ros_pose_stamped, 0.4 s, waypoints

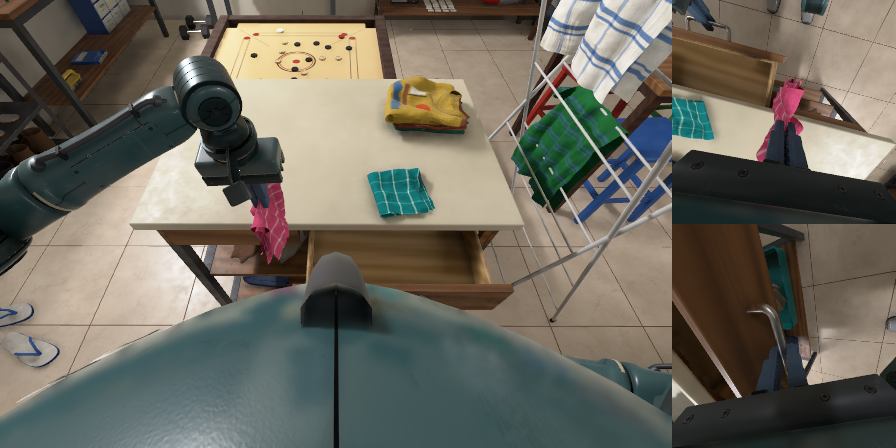R 320 -136 696, 53 11 -84, -85 0 -53, 10. L 434 128 948, 9 -7 -99, 0 100 -7, 3. Base. Head 0 55. Camera 102 0 1353, 57 0 -82, 0 -100 0
right_pose: {position: {x: 0.3204, y: -0.1364, z: 0.6963}, orientation: {x: -0.690, y: 0.667, z: -0.160, w: 0.232}}
right_gripper: {position: 0.0098}
left_pose: {position: {x: 0.4342, y: 0.1276, z: 0.9478}, orientation: {x: -0.003, y: 0.998, z: -0.034, w: 0.047}}
left_gripper: {position: 0.0029}
base: {forward: 0.0000, left: 0.0000, turn_left: 0.000}
head: {pan: 0.001, tilt: 0.961}

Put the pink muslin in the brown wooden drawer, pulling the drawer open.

right_pose: {position: {x: 0.3067, y: -0.1365, z: 0.6945}, orientation: {x: -0.692, y: 0.672, z: -0.143, w: 0.222}}
right_gripper: {position: 0.0003}
left_pose: {position: {x: 0.4336, y: 0.1275, z: 0.9482}, orientation: {x: -0.003, y: 0.998, z: -0.034, w: 0.048}}
left_gripper: {position: 0.0054}
base: {forward: 0.0001, left: 0.0000, turn_left: 0.000}
